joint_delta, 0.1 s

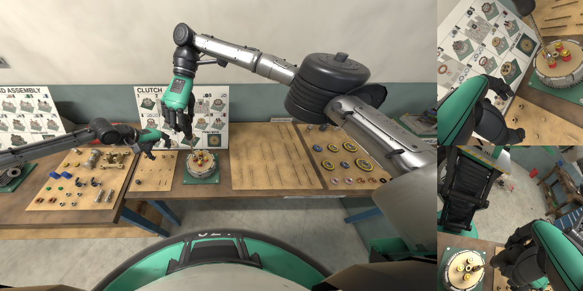R joints 88 0 -85 53 121 -100 -99, 428 80 275, 0 -1 -100, -91 42 -1, 25, tips 15 28 124, 21 68 125, 4 69 125, -13 63 122, -28 64 109. L joints 63 70 -86 111 68 -37 10, 446 217 113, -2 -1 -100, -80 60 1, 60, tips 15 -9 124, 23 -84 126, 6 -84 125, -10 -41 66, -21 -39 59. Torso joints 411. Base. Head -3 51. Camera 80 -2 595, 62 -3 -78, -5 -100 0

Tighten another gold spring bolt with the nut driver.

R501633487695499711790485t502523492i499483495m500490497r500498500l500498500 L501501500501500499500501t500500500i500500500m500500500r500500500l500500500 B500500500 E500499
